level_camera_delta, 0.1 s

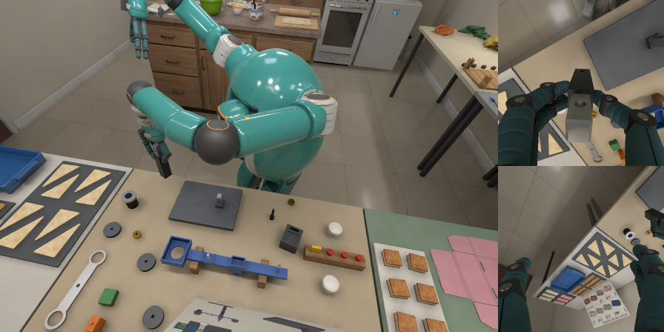R -368 351 878, -23 96 -13, 49 0 -87, 126, tips 0 -75 146, 12 74 147, -12 74 147. L -274 597 594, -1 100 0, 77 1 -64, 24, tips 0 21 145, 12 -21 146, -12 -20 146. Base. Camera 805, 3 73 68, 100 -4 0

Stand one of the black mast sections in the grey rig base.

R500500500500500500500 L560492475500481499485t500477490i500518493m500518493 B500500500
